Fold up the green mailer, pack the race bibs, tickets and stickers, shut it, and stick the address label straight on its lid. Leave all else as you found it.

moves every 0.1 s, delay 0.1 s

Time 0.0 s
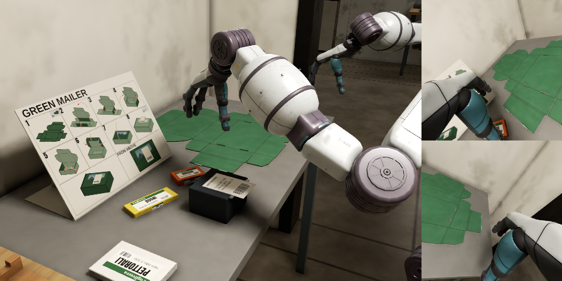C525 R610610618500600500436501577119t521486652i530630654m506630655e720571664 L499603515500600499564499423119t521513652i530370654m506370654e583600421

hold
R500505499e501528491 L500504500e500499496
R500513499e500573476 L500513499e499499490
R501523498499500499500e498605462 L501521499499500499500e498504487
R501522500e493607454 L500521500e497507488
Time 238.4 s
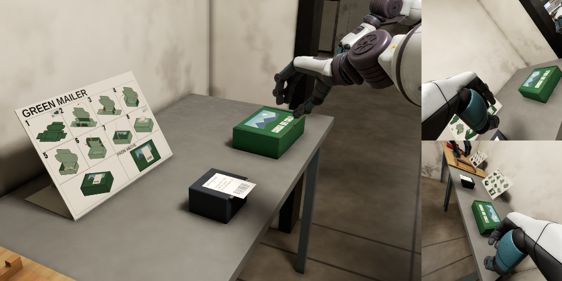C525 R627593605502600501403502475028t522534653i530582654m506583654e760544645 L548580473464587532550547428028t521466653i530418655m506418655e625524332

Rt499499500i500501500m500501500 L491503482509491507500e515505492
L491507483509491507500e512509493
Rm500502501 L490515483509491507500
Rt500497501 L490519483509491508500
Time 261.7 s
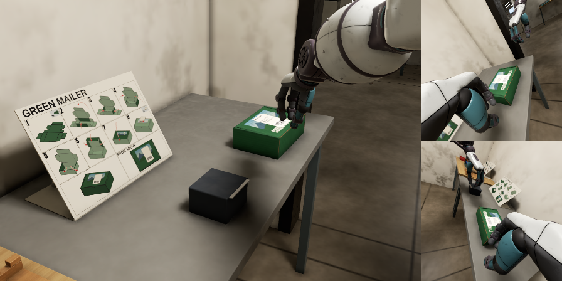C525 R619595602501600496406500466030t522533653i530583655m506583654e753549645 L556599505497599512525512404022t521463653i530421655m506421654e588508369

R523495510503509501500 L494487485490500497500e501505497
R512498505 L496494492494500499500e499504501
R503500502 Le499501501
R499501501500500499500 L499501501499500500500
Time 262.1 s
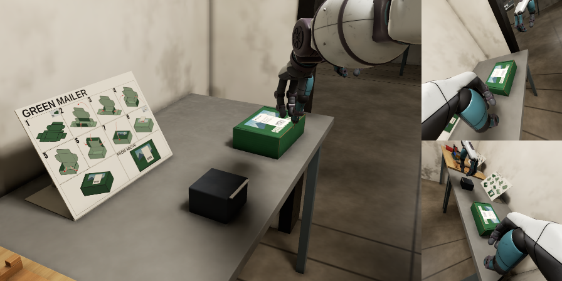C525 R627593605499600500403499476030t522533653i530583655m506583654e761547644 L555595499500600500524500403022t521463653i530421655m506421654e589510368

hold
L500500500
hold
hold
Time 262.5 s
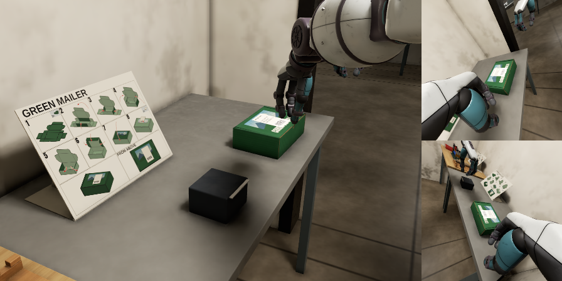C525 R627593606500600500403500476030t522533653i530583655m506583654e761547644 L555595499500600500524500403022t521463653i530421655m506421654e588510368

R501498499 L501499499
L501499499
L501499499
hold
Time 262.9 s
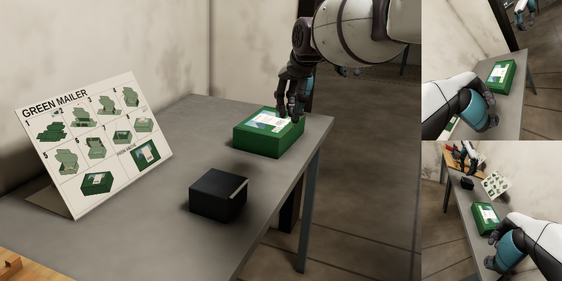C525 R627593605500600500403500476030t522533653i530583655m506583654e761547644 L555594499500600500524500403022t521463653i530421655m506421654e589510368

hold
hold
hold
hold
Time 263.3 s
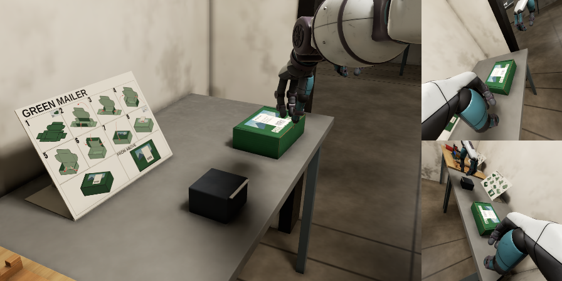C525 R627593605500600500403500476030t522533653i530583655m506583654e761547644 L555594499500600500524500403022t521463653i530421655m506421654e589510368

hold
hold
hold
hold
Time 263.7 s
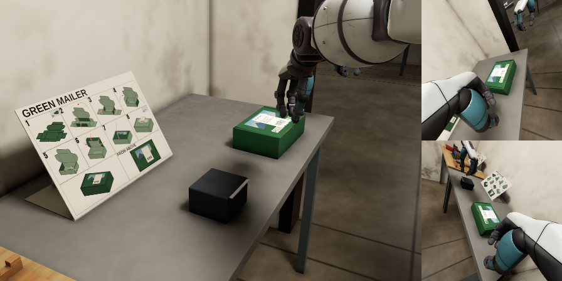C525 R627593605500600500403500476030t522533653i530583655m506583654e761547644 L555594499500600500524500403022t521463653i530421655m506421654e589510368

done
